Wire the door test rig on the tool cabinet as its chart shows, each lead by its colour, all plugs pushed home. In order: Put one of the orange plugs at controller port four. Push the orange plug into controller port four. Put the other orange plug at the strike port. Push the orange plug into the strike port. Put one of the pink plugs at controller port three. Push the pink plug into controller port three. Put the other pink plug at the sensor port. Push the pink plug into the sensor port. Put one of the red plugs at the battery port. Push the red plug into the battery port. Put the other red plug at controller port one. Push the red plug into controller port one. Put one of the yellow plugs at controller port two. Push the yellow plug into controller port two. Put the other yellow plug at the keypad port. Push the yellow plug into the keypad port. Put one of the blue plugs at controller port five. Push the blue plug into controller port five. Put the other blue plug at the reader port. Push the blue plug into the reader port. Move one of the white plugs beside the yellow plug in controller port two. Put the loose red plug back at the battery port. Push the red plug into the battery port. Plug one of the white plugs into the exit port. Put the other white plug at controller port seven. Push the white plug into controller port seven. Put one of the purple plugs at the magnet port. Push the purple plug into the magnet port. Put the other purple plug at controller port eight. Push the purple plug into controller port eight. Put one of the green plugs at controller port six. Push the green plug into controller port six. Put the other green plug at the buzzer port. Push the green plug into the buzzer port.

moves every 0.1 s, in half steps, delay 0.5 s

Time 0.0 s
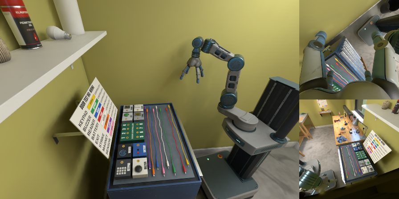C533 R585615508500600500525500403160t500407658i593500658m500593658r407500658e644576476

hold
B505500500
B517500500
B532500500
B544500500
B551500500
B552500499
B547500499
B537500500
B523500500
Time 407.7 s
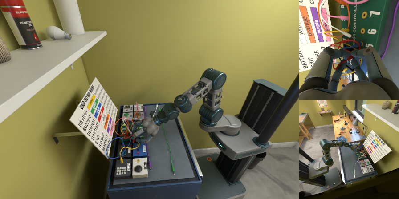C533 R479656387426567493553552433025t500478658i522500657m500522657r478500657e585578418

R496500495t500505500i496500500m500495500r505500500
R498500499t500504500i496500500m500495500r505500500
R499500498502500499500t500504500i496500500m500495500r505500500
Rt500505500i495500500m500495500r506500500
R500498500t500506500i495500500m500495500r507500499
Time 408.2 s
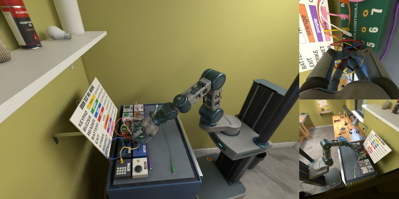C533 R478656386428569494554551434011t500487657i517500657m500516657r483500657e584579417

R500494500499500496500i494500500m500494500r508500499
R502490499500500494500t500502498i493500499m500499499r510500498
R501486496501500487500i491500498r511500497
R502484493501500481500i490500498r507500497
R503488489501500475500t500503498i490500497
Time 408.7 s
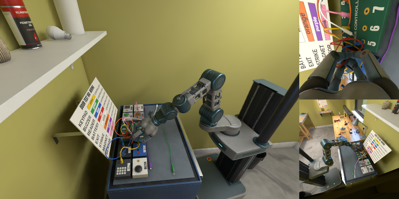C533 R478655385428570494555551434002t500490659i513500658m500511658r486500659e583579416

R504490486503500472500t500510495i487500492m500488494r516500491
R504492486502500470500t500511495i485500491m500486494r518500491
R504492486502500470500t500511494i485500490m500486493r519500490
R503494489502500477500t500509496i488500493m500490495r515500492
R504496491501500483500
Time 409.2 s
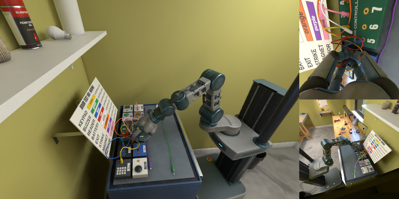C533 R479652384437577494561545434003t500489659i511500661m500512659r487500661e582579416

R503498495501500489500
hold
hold
hold
hold
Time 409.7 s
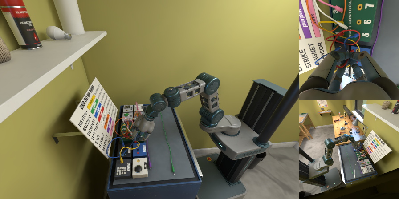C533 R481651381457590496570531435000t500490659i511500659m500509658r488500660e575582412

R501500504494498502500
R504502505490498501500
R507502509483496499500
R508502508479496498500
R508504506481496499500
R507506504485496500500
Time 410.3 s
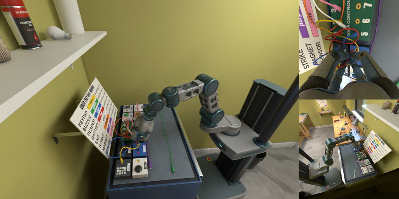C533 R481651380460591496571528435000t500490659i511500660m500509658r488500660e573583410

R504508501
R502506501
R502504501
hold
hold
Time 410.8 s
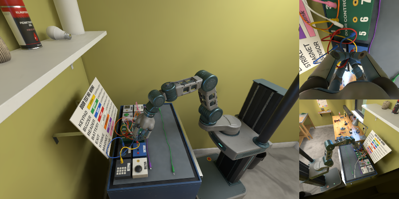C533 R483652382461590482573519434000t500490659i511500660m500509658r488500660e575581419

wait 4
R500502500
R501504498
R501506498
hold
R500504500
R501506502
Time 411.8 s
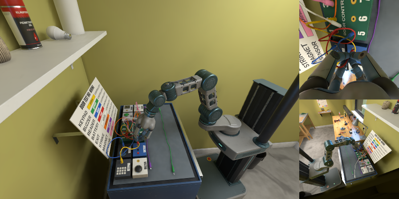C533 R483653382461590479573517434000t500490659i511500660m500509658r488500660e575581421

R501506502
R500506500
R500508500
hold
hold
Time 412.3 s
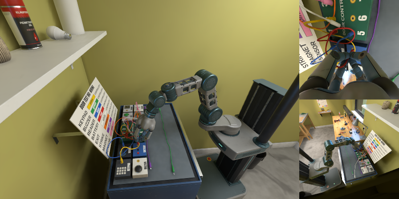C533 R484654382461590479573517434000t500490659i511500660m500509658r488500660e575581420

R500506500
hold
hold
hold
hold
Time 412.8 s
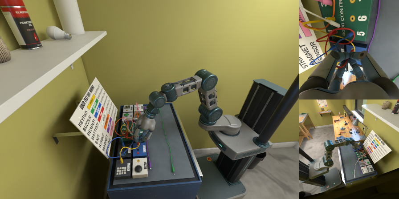C533 R484655382460589479573517434000t500490659i511500659m500509658r488500660e575581420

R500506500
R500510500
R500512500
R498514501
R498516501
R498518501
R500518500
R500520500
R500522500
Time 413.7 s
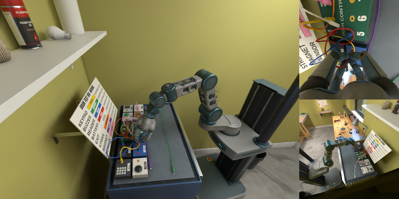C533 R484655382460589479573517434000t500490659i511500659m500509658r488500660e575581420

R500524500t500510495i486500492m500489494r517500491
R499520498i486500493r517500492
R499522498i485500492m500488494r518500491
R499524498t500511494i484500491m500487493r519500490
R499524498501500496500t500512494i483500490m500486492r520500489
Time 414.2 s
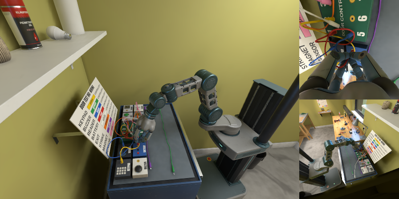C533 R483656382460589479573518434000t500490659i511500659m500509658r488500660e575581420

Ri481500489m500485491r522500488
Rt500513493i483500490m500484491r523500487
Rt500514492i482500489m500483490r524500486
R499520498
R500512500501500498500t500507495i492500494m500492494r515500490
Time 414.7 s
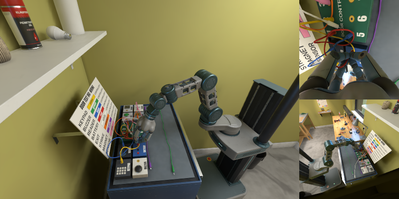C533 R483657382459589479573518434000t500490658i511500659m500509658r488500660e575581420

R500504500500500500500t500494498i507500498m500507498r499500495
R500502500t500484500i518500500m500517500r487500497
Rt500483500i521500501m500519501r485500498
Ri516500502m500515502r485500499
Rt500496500i507500501m500506501r494500500
hold
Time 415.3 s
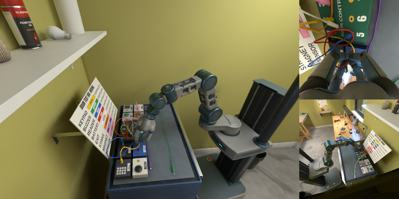C533 R483657382460589479573517434000t500490658i507500657m500508657r487500660e575581420

hold
R502496499504502501500
R506494500507502504500
R512490497512502507500
R518486499515504510500
R525482499516506514500
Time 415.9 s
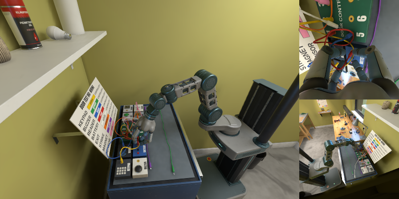C533 R483657382460589479573517434034t500474657i527500657m500527657r473500657e575581420

R529480498513504517500
R525482499511504516500
R517488501507502510500
R508494500504502505500
R502498501
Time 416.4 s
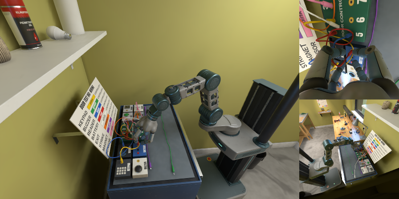C533 R485655382455588487571526434034t500474657i527500657m500526657r473500657e579580418

hold
hold
R506488500t500503500i496500500m500497500r504500500
R511474503501500498500t500506498i490500496m500490496r509500497
R514454506501500496500t500503500i497500500m500497500r503500500
